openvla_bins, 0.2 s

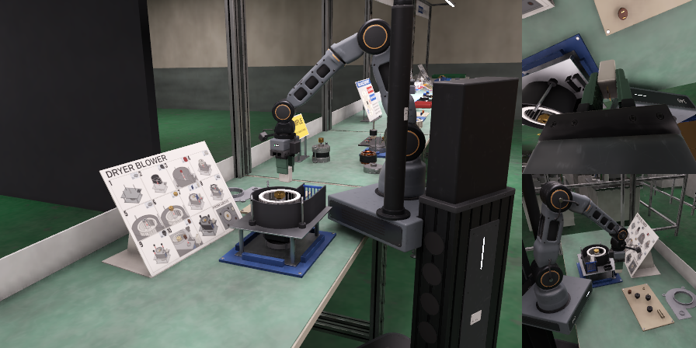R 79 -16 1472, 3 96 27, 58 -23 78, 23. Base. Camera 550, -3 -96 -26

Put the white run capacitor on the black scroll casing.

123 129 91 127 113 123 0 128 128 128
